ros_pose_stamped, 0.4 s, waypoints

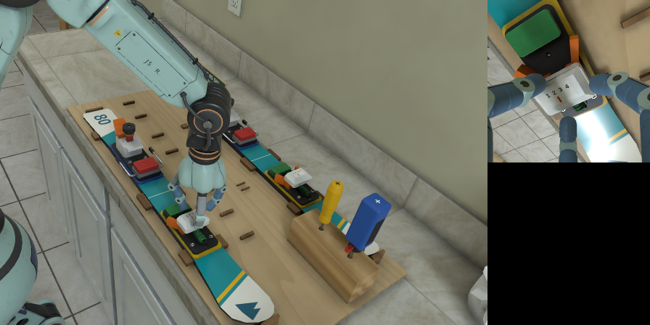R 359 -229 89, -1 2 -100, 52 -86 -2, 46, tips 0 -32 146, 26 15 146, -28 15 146. Base. Camera -25 -763 750, 53 58 -62, 80 -59 13
pose: {position: {x: 0.3594, y: -0.2295, z: 0.0894}, orientation: {x: -0.963, y: -0.267, z: -0.001, w: 0.012}}
gripper: {position: 0.0463}
thumb: {thumb_x: 0.0000, thumb_y: -0.0319, thumb_z: 0.1462}
index: {index_x: 0.0262, index_y: 0.0148, index_z: 0.1459}
middle: {middle_x: -0.0276, middle_y: 0.0152, middle_z: 0.1460}
base: {forward: 0.0000, left: 0.0000, turn_left: 0.000}

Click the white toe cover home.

pose: {position: {x: 0.3513, y: -0.2245, z: 0.0937}, orientation: {x: -0.964, y: -0.268, z: 0.000, w: 0.001}}
gripper: {position: 0.0141}
thumb: {thumb_x: 0.0000, thumb_y: -0.0138, thumb_z: 0.1443}
index: {index_x: 0.0092, index_y: 0.0051, index_z: 0.1434}
middle: {middle_x: -0.0093, middle_y: 0.0056, middle_z: 0.1435}
base: {forward: 0.0000, left: -0.0001, turn_left: 0.000}
